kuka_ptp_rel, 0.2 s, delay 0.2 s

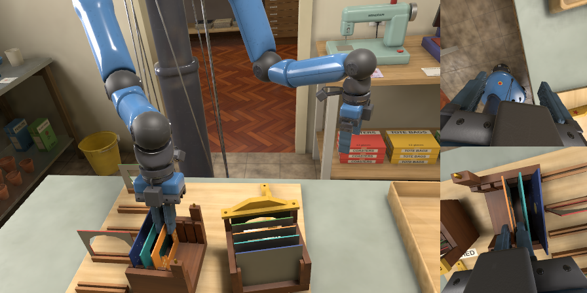R joints -14 34 68 -7 -92 34, 658 -105 138, 19 -8 -98, -37 -93 1, 14. L joints 29 16 95 0 -111 16, 469 432 122, 0 0 -100, 71 -71 0, 94. Torso joints 803. Base. Camera 1178 -28 675, -82 10 -57, 19 98 -11

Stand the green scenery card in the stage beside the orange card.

R: PTP_REL {A1 0.07, A2 0.32, A3 2.53, A4 0.07, A5 -2.76, A6 -0.91}
